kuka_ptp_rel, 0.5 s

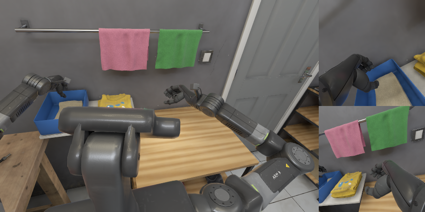R joints 79 77 -56 121 66 -37 86, 524 -237 324, 41 73 -54, 91 -31 27, 40, tips 15 20 124, 21 74 126, 4 74 125, -13 75 122, -27 77 109. L joints 97 37 -75 66 57 -50 39, 751 249 267, 39 -11 -91, -92 -4 -39, 41, tips 15 -19 125, 21 -75 126, 4 -75 125, -12 -75 122, -28 -77 109. Torso joints 236. Base. Camera -86 -19 731, 78 -24 -58, -25 -97 6

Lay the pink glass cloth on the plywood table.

R: PTP_REL {A1 0.18, A2 -6.05, A3 0.89, A4 -5.67, A5 -4.49, A6 -1.03, A7 4.30}
R: GRIP(40.2)
L: PTP_REL {A1 -0.83, A2 5.42, A3 5.82, A4 10.50, A5 3.64, A6 -1.43, A7 12.49}
